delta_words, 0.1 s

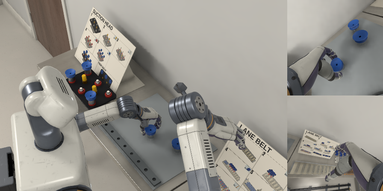R 180 926 737, 0 100 0, 96 0 28, 96, tips 15 -12 123, 21 106 124, 4 106 125, -13 107 122, -28 104 102. L -11 1397 1204, 0 100 0, -81 0 -58, 55, tips 15 -11 125, 24 -82 125, 6 -82 125, -10 -41 66, -21 -39 60. Base. Camera 1445, -2 70 71, 100 3 0

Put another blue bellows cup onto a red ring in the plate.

R right 0t500500500 L down 11 tipaway 0 close 19t500490500i500510500m500509500r500500499l500500500
